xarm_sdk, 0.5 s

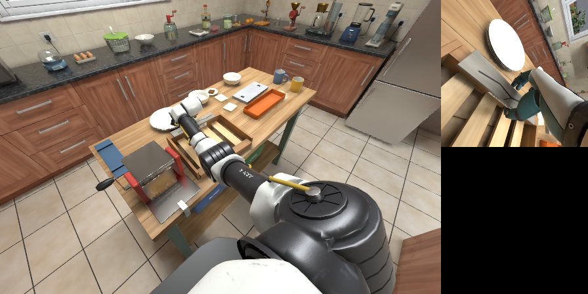R 675 -408 71, -1 -32 -95, 100 -3 0, 54, tips 15 12 125, 24 81 125, 6 81 125, -10 40 66, -22 39 59. Base. Head -41 48. Camera 53 -56 656, 51 -44 -74, -66 -75 0
arm.set_servo_cartesian([674.9, -408.3, 70.7, -179.8, 18.7, 88.2])
arm.set_gripper_position(477)
arm.move_thumb(15.4, 12.1, 124.6)
arm.move_index(23.7, 80.9, 125.3)
arm.move_middle(6.4, 80.9, 125.2)
arm.move_ring(-10.0, 40.4, 65.7)
arm.move_little(-21.5, 39.2, 59.1)
base.move(0.0, 0.0, 0.0)
head.move(-41.2, 47.6)

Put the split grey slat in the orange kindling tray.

arm.set_servo_cartesian([675.0, -408.0, 70.2, -179.9, 18.7, 88.2])
arm.set_gripper_position(247)
arm.move_thumb(15.5, 24.5, 123.7)
arm.move_index(23.7, 72.4, 125.3)
arm.move_middle(6.4, 72.1, 125.2)
arm.move_ring(-9.9, 40.2, 65.1)
arm.move_little(-20.7, 39.3, 59.2)
base.move(-0.1, -0.2, 0.0)
head.move(-41.0, 47.6)
